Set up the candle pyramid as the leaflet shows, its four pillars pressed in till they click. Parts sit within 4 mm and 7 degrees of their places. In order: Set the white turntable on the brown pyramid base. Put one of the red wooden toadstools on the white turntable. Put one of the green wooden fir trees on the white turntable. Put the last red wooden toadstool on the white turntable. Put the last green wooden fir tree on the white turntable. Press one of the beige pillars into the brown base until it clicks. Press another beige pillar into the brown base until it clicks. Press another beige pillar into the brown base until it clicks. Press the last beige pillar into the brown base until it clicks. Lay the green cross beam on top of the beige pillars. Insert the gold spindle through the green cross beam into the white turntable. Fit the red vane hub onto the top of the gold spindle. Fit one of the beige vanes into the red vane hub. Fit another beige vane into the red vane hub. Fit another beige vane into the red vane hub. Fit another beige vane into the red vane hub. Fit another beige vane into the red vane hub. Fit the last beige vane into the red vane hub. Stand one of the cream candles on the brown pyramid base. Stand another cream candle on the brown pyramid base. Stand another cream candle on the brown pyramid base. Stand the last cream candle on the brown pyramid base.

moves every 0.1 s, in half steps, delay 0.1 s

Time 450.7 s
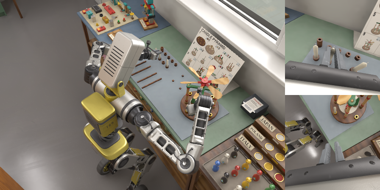C551 R561807460493594534598500521013e543788380 L522854635568543560567500425013e418806592

L511476439500514500500
L515484418500518500500
L517494401500520500500
L520498389500522500500
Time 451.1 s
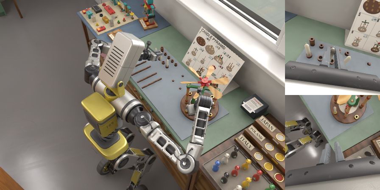C551 R561807460493594534598500521013e544788380 L524849623573543554559500420013e416803593

L520500386500524500500e506504500
L520500386500524500500e514504500
L524498388500524500500e520508499
L530500390500524500500e531510499
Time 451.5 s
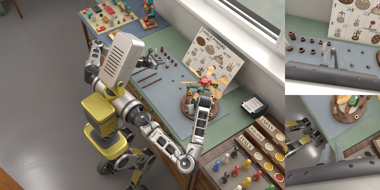C551 R561807460493594534598500521013e544788380 L528849599581543541545500411013e417804593

L540500394500524500500e542510499
L548500400500524500500e556508496
L558500404500526500500e568506493
L566498408500526500500e573504490
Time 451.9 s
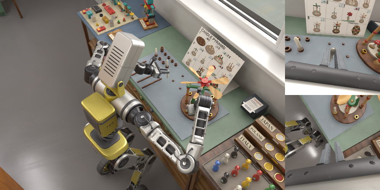C551 R561807460493594534598500521013e543788380 L536849576587543526529500404013e426806592

L568498408500524500500e576508484
L567498409500522500500e579506478
L564500415497522500500e576502475
L565500426500520500500e571498474
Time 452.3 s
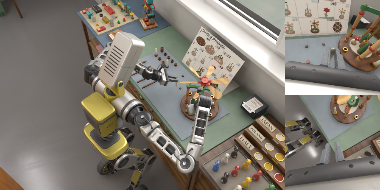C551 R561807460493594534598500521013e543788380 L550848556590543510511500401013e442807589

L562498446500514500500e564496473
L557498466500508500500
L549500483
L541500495500502500500
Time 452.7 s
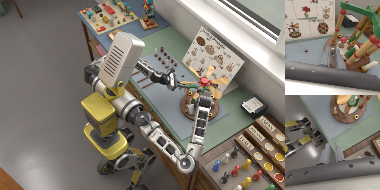C551 R561807460493594534598500521013e543788380 L564848543590543500500500400013e456807583

L530500501
L517500502
L507500501
hold
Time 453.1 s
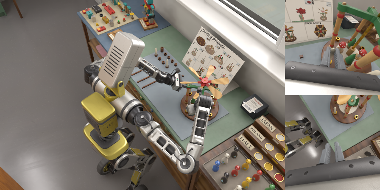C551 R561807460493594534598500521013e543788380 L570848543590543499499500400013e461807580

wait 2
L500500500
L501504499
L501508499
L500510500
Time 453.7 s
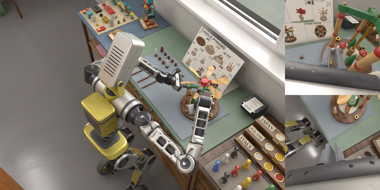C551 R561807460493594534598500521013e543788380 L571849543590543499499500400013e462807580

L500510500
L500512500
L500512500
L500512500
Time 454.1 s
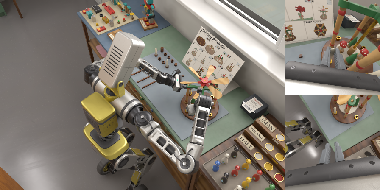C551 R561807460493594534598500521013e543788380 L571851543590543499499500400013e461809579

L500510500
L500510500
L500508500
hold
